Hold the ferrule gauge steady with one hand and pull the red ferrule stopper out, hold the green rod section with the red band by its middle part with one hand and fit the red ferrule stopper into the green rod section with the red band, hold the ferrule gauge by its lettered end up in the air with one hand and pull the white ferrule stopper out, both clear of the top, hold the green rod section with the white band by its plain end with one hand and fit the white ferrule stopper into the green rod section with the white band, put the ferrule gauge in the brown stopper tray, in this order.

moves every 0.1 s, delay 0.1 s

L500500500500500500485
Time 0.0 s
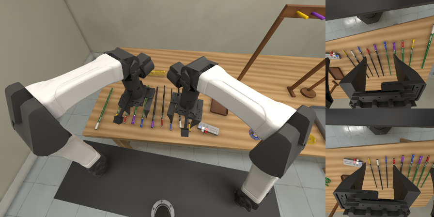C558 R519624306499600499401499515075 L470624318501600499402501519075

R500498501503499506500 L508505502501504498500
R501496503509497514500 L520512506502511494500
R511491499515495525500 L541518511505522489500
R526481492521494535500 L564523515509534484500
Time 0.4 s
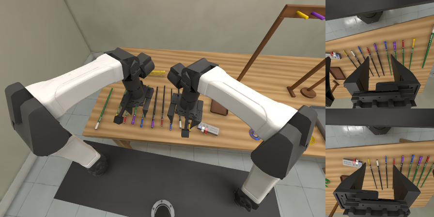C558 R520626305494600501401494515075 L472625319503600501403503523060

R540471486527494542500 L582528515511542481500
R548467480529494545500 L590529513511547479500
R550471479529495542500 L593528513512549478500
R549480480525497536500 L592526513512549478500
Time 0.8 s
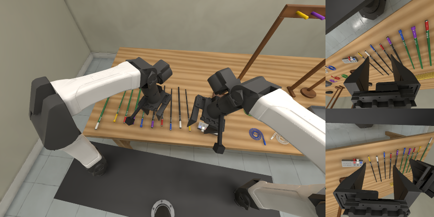C558 R535620299466592520408463514075 L489632319515599503416511553060

R542488484518500527500 L593525514512550477500
R531495488510502518500 L593524512512550477500
R518497491505501511500 L592526509511550478500
R507499493501499506500 L592528506511551479500
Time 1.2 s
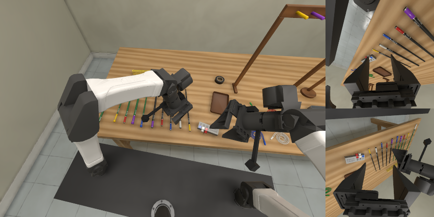C558 R551616296448576539421440513075 L514641321533594499453517586060

R501501493499498503500 L590530503510551479500
L588531501509551479500
L584533499508550481500
L579533497506549482500
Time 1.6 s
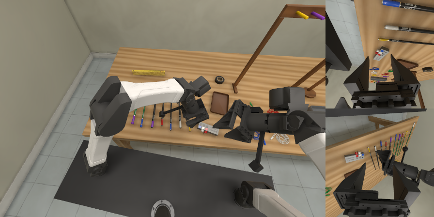C558 R551616296447575539422439513075 L536650322544589489495515599060

L572533496505545485500
L562532494504539487500
L546527494502529491500
L528521493500518495500
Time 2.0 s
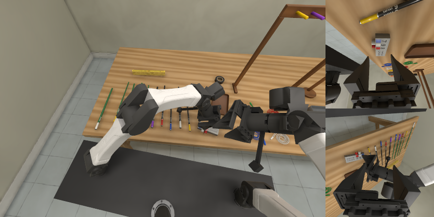C558 R551616296447575539422439513075 L555657323550584479528507596060

L513515493
hold
hold
hold
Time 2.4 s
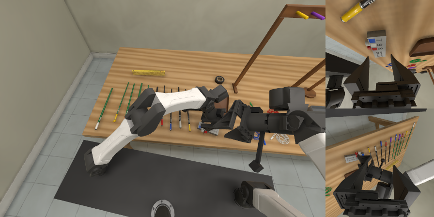C558 R551616296447575539422439513075 L559660323550583475538505592060

L503506495499502501500
L506510497500500501500
L509514499500498501500
L514522497500497501500
L517528494
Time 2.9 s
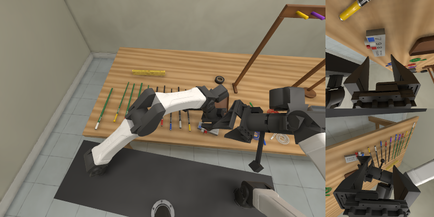C558 R551616296447575539422439513075 L560660323551582475538505593060

L519532491499497503500
L519532488499498503500
L517527489
L512521491500500502500
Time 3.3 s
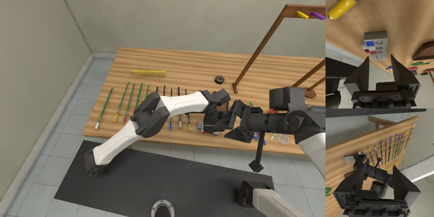C558 R551616296447575539422439513075 L565666321550583475536506593060

hold
L505511499
hold
hold
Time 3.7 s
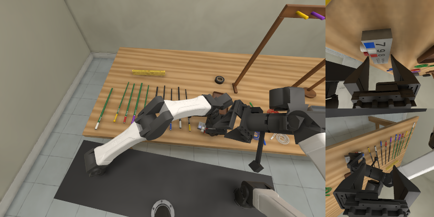C558 R551616296447575539422439513075 L567668319550583474537506593060

L500511498500499502460
L499511498500499502460
L499511498500499502460
L499511498500499502490
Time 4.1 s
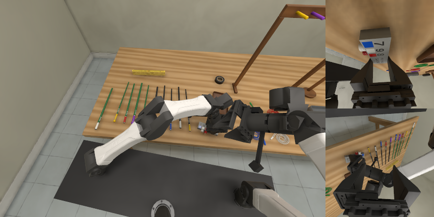C558 R551616296447575539422439513075 L567668320550583475537506593039

L500511498500499502490
L500511498500499502490
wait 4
L496493500500500500500
L491476502500501498500
L485462507500499497500
R498502494 L479451513500495497500
R497501497500499502500 L477440528501484494500
R495499504502500504461 L476431546502472490500
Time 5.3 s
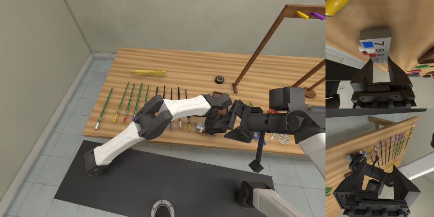C558 R551616296447576539422439513075 L562666320549584474535508593039

R489497522507503509500 L468430558502460489500
R480495544513507516500 L461434566502451489500
R469493567520511525500 L456439566502447490500
R458490584526513533500 L453443563501447491500
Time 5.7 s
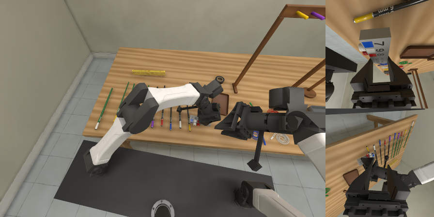C558 R550616300445571544425435512036 L550652332557582490506508599039

R451486591530513539500 L452445559500447491500
R449481591533513542500 L450447556500448492500
R451478587534514543500 L448450554500450492500
R454477580532514542500 L448452551501454493500
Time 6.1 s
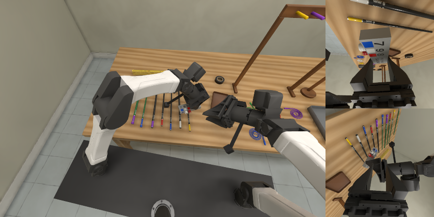C558 R538622321435546561447415508036 L535641347558580516462510592039

R458484571527513538500 L456456543501463493500
R463492561521512532500 L466461533502473494500
R472501543514508523500 L478470520
R481507526507505514500 L488479508502492497500
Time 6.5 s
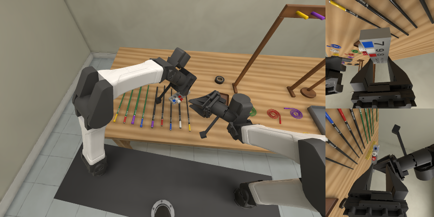C558 R525628339432518571473404499036 L522632359553577534434512574039

R489501516504503507500
R494494511
R496490509504501502500
hold
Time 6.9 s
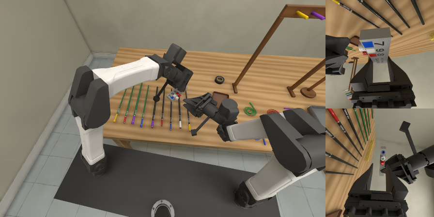C558 R522632342433513573480402499036 L521631361552577536432512572039

hold
hold
R502497507499504503500 L504488496502500498500
R505498509497507504500 L510490493502502498500
R505497508495507505500 L515491489502504498500
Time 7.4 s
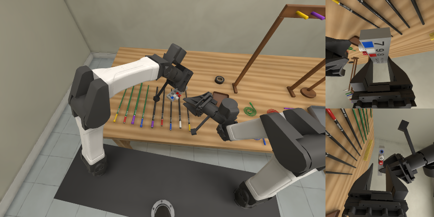C558 R522631343434513574480402499036 L521631361553577536432512572039

R503497505495505505500 L518492485502505498500
R501498503 L520492484502506498500
R500499502498502502500 L519493485502505498500
R500499501 L516493489502504498500
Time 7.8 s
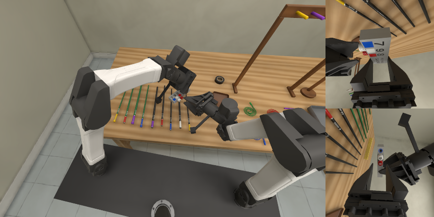C558 R523631343436513576483401502036 L525631356554577534436512575039

L512493492
L510493495502502498500
hold
hold
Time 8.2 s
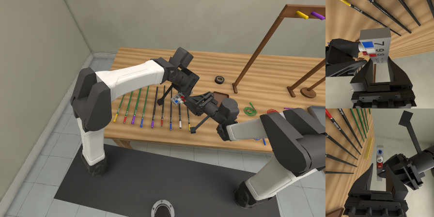C558 R523631344436513576483401502036 L527631354555577532437512577039

hold
R500499501499501501464
hold
hold
hold
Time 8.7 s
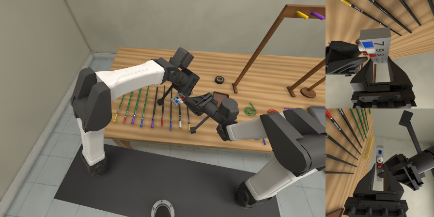C558 R523631344436513576483401503013 L527631354555577532437512577039

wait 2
R500502497499499501500 L493494514505497501500
R500505493498498499500 L482496526509494505500
R503509487499496496500 L470497539513491508500
R505513481500495492500 L462497547516489511500
R506515477503493487500 L460497549516489512500
R508516474505492483500 L460497548
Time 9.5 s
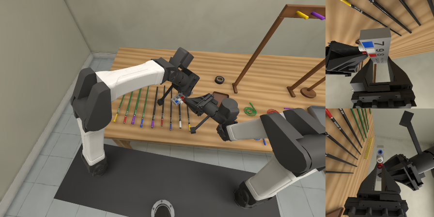C558 R524631343436513576481402501013 L527631355554577534436511576039

R508516472506491482500 L461497547516489511500
R508515472506491482500 L466496542514490509500
R509509476507494485500 L488495519507496503500
R510498483508497489500 L516494491500504496500
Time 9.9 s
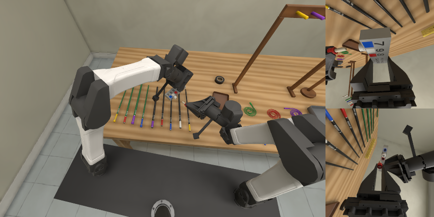C558 R526634337434518573467406493013 L517631365543578545429498571039

R511491490508500493500 L533493472494509490500
R510488495507502496500 L540491463491511488500
R507491498505502498500 L537491465491509488500
hold
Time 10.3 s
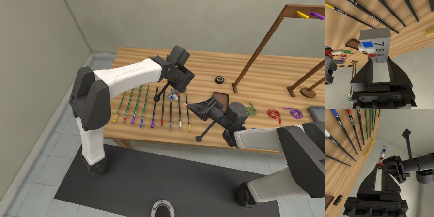C558 R528631336435515575463408486013 L524631358551578538435506576039

L517491486496503493500
L509492495
R506499497 L505492498500502496500
R513499491502499499500 L499494495504508496500
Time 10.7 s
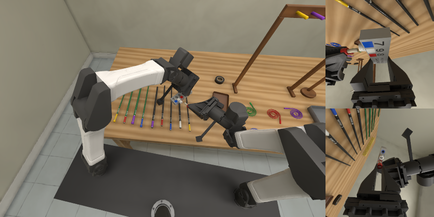C558 R528631336435515575463408486013 L526631355554577534437510577039

R521499486503496500500 L491498490507515496500
R522497487503497500500 L477510476509525497500
R517495491504498500500 L464519462509533498500
R507492494 L455523455509537498500
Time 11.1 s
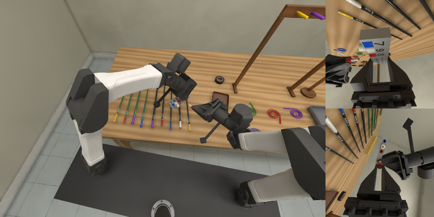C558 R534633334436517575463408489013 L520638348556579526448509585039

L451527453509538498500
L450530452508539498500
L450534452507538498500
L452534455507536498500
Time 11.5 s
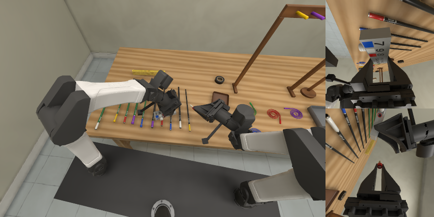C558 R535632334436516575463408488013 L505649334557581511472507596039

L457533460506532497500
L469533467505525497500
L483533475504518497500
L499531486503510497500
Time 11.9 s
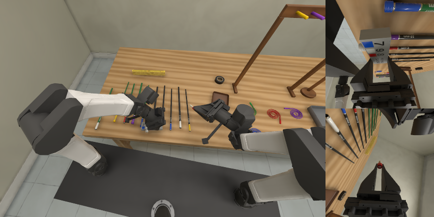C558 R534632334435516575463408488013 L489663318554584494498509600039

L509528495503503498500
L513524499502501499500
L512520497500501500500
hold
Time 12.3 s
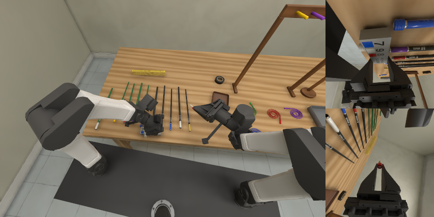C558 R534632334435516575463408488013 L490670316554584492502508600039

L503509498
hold
hold
L499508496499499502517
hold
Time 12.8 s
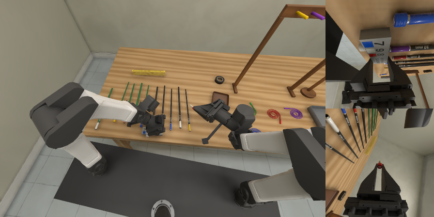C558 R534632334435516575463408488013 L491670317554584493502507600043

hold
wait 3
L494495496498501501500
L489483496498502501500
L481470496497501501500
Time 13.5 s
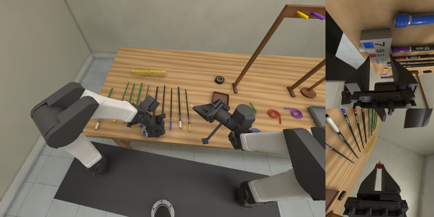C558 R534632334435516575463408488013 L491671317554584493502507600056

L473459500497497502500
L471457514499486502500
L469463528500474504500
L466478540499463506500
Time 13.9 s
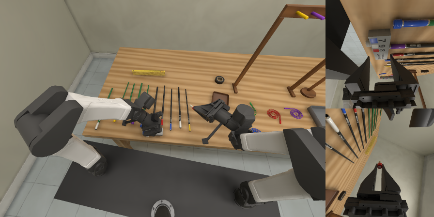C558 R534632334435516575463408488013 L485662318554584495496508600056

L461492548497454508472
L458498553497449509500
L457498554497448509500
L457500551496448510500
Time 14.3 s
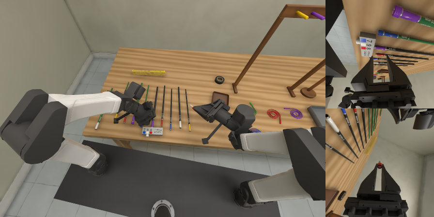C558 R534632334435516575463408488013 L476658328549587511465508593028

L456500548495448510500
L455500546495448510500
L455500544495447510500
L454500543495447510500
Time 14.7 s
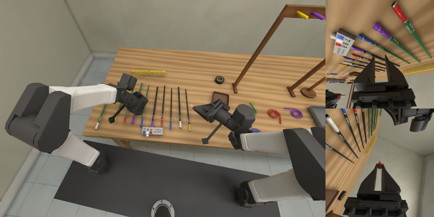C558 R535632334435516575463408488013 L463658343531591528424507564028

L454500542495448509500
L456499541496452509500
L459499537496458507500
L468500529497469506500
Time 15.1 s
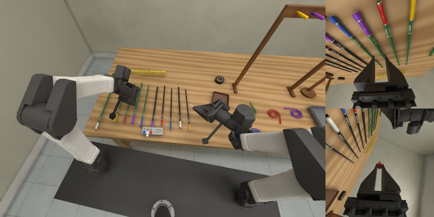C558 R534632334435516575463408488013 L451658356511593535403502526028

L479501519
L487502510
L493503503497494501500
hold
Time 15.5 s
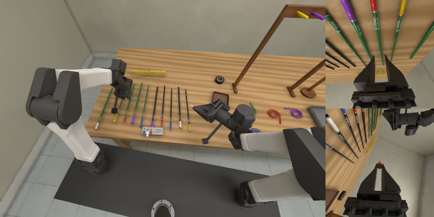C558 R535632334435516575463408488013 L446657362502594535400499507028

hold
L497505507500497500500
L499509513502497500500
L500516518503497500500
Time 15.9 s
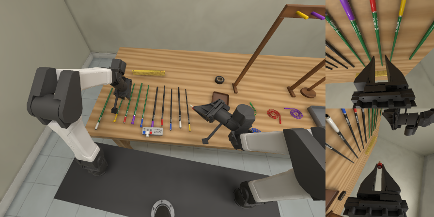C558 R535632334435516575463408488013 L445658362501594535400499506028

L501523523
L501527525
L500529524
L499527522503498500500
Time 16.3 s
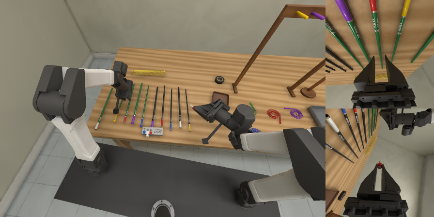C558 R535632334435516575463408488013 L446664364501594533400499506028

L498522519503497500500
L497515516502497500500
L497508513
hold
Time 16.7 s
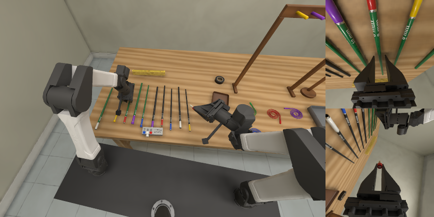C558 R535632334435516575463408488013 L446671366501595532400499506028

hold
hold
L498502510502498500500
L498502510502498500472
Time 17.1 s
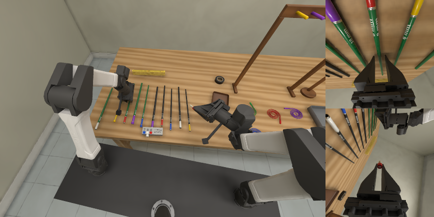C558 R535632334435516575463408488013 L446671366501594533400499505028

hold
hold
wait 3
R494494508510501493500 L497493496499498501500
R486496518517503487500 L497482485497496501500
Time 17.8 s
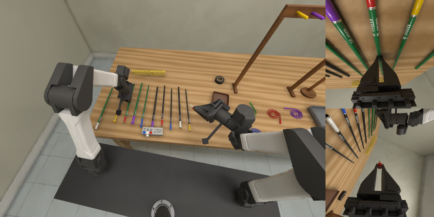C558 R534632334435516575463408488013 L446671366501594533400499505008

R465497525525502480500 L498465481497492501500
R445497529531499475500 L500447481497485502500
R432497526532495475500 L505436488500473502500
R431496520530493477500 L511436498501462503500
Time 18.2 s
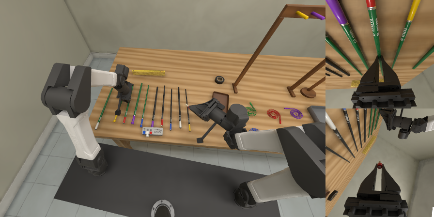C558 R526633336435514575454415476013 L446667363500595531400499502008

R446498513522494483500 L519445505501453504500
R463501508514495489500 L523457504498448505500
R480503506507498494500 L523462502497445505500
L523468500495446505500
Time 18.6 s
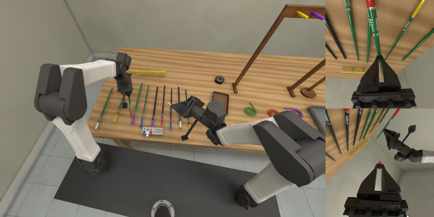C558 R506633337429510570444431453013 L452648367488594532406500466008

L523473499495450505500
L525473499496456505500
L528476500498467504500
L530481500499479503500
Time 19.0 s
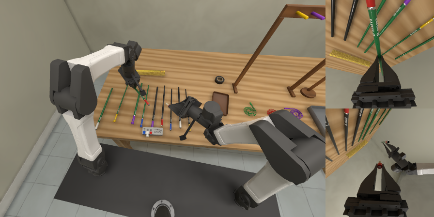C558 R506634337429510570444432453013 L461638371476594525427500432008

L528491496499490502500
R498500506 L523500493498498502500
L515504493498501502500
L508505496
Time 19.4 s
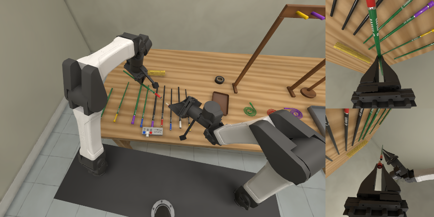C558 R506634337429510570444432453013 L469633372475594524434501425008

hold
hold
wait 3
R502496508495506506500 L504501499500501501500
R504493509489510513500 L508498497500502500500
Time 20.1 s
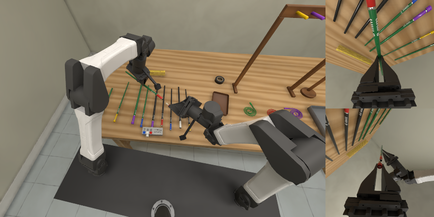C558 R506634338430510570443432453013 L471634371475594524433501426008

R503491507484510518500 L512498496500503500500
R500490504483508519500 L515498494500504500500
R499492503489505514500 L515498494500504500500
R499494502495503507500 L514498494500504500500
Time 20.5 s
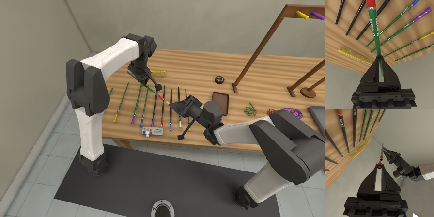C558 R506632339433510574450420466013 L474634369476594524430501428008

L512498495
R500497503500501501500 L509498496
L508498497500502500500
L508498497500502500500
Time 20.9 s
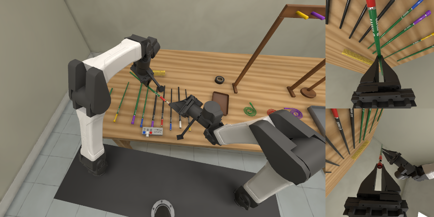C558 R506632339433510574451419467013 L476634368476594525429501430008

L509498496500502500500
L510498496500503500500
hold
hold
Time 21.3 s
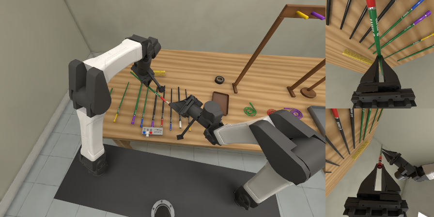C558 R506632339433511574451419467013 L476634368476594526428501430008

L501498498500500500500
L492498501500497499500
L486498504499495499500
L481498507499494499500
L481498507500494499500
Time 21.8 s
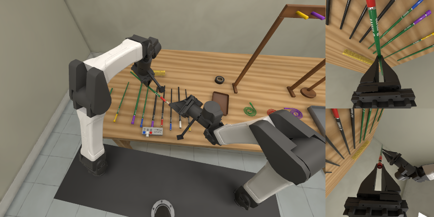C558 R506633339433511574451419467013 L476634368475594526429501430008

L483498506500495499500
L489498503
L495497501500498499500
hold
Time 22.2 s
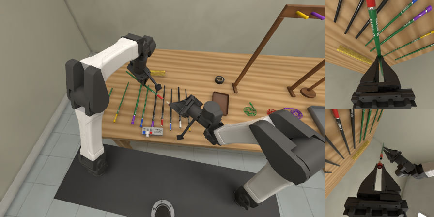C558 R506632339433511574451419467013 L471634371474594524433501426008

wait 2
R498497500502499500500 L503498498500501500500
R497498498502497499500 L509498496500502500500
R497498498503497498500 L513499495500503500500
R498498499 L515499494500504500500
L518499493500505500500
L517498493
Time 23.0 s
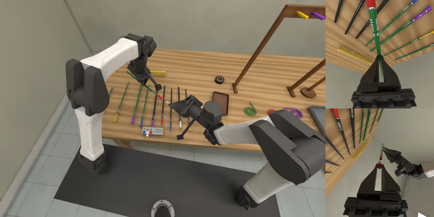C558 R506633338433511573451420466013 L473634370475594525431501428008

L514499494500504500500
L511499495
L509499496500502500500
L509499496500502500500
